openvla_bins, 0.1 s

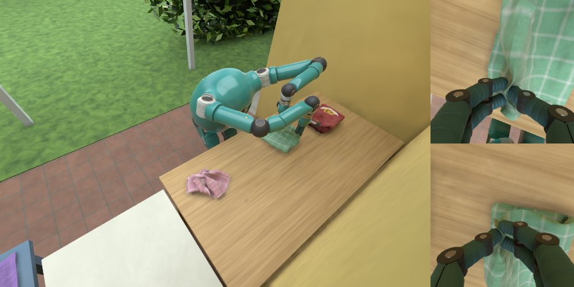R 504 -69 1206, 8 57 82, -59 69 -43, 0, tips 0 -9 145, 12 3 147, -12 4 146. L 408 -147 1269, 7 59 80, -59 67 -44, 0, tips 0 14 144, 12 -1 145, -12 -1 145. Base. Camera 1763, 2 -65 -76

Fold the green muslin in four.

123 128 122 129 129 127 1 128 128 128 128 128 128 128 128 128 123 128 122 129 129 128 0 128 128 128 128 128 128 128 128 128 128 128 128
